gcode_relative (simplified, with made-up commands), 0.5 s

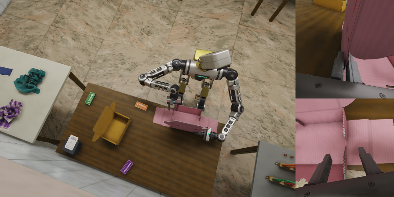R 391 -176 900, 52 10 -85, 17 -99 -1, 56. L 527 46 824, -7 -97 -24, -100 7 -1, 6. Base. Camera 843 -202 2440, -31 -13 -94, -22 97 -6

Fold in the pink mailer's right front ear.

T1 G91 G1 X-2.7 Y6.6 Z-48.2 A-0.6 B1.4 C-11.3 S56.1
T2 G91 G1 X0.0 Y0.0 Z0.0 A0.0 B0.0 C0.0 S3.7
